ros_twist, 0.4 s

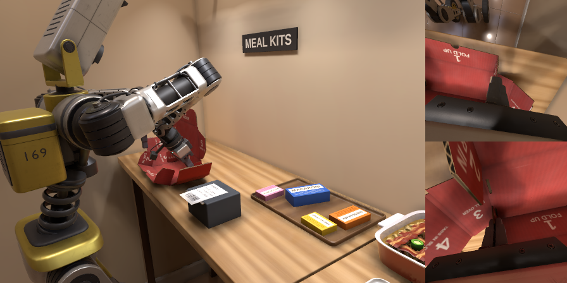R 431 43 902, 46 -10 -88, 21 98 0, 2. L 378 296 962, 0 0 -100, 22 98 0, 0. Base. Camera -172 -828 1311, 60 75 -28, 76 -64 -7

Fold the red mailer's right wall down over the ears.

right_twist: {linear: {x: 0.000, y: 0.000, z: 0.000}, angular: {x: 0.00, y: 0.00, z: 0.00}}
right_gripper: {position: 0.000}
left_twist: {linear: {x: -0.001, y: 0.000, z: -0.019}, angular: {x: 0.00, y: 0.00, z: 0.00}}
left_gripper: {position: 0.000}
cmd_vel: {linear: {x: 0.000, y: 0.000}, angular: {z: 0.000}}
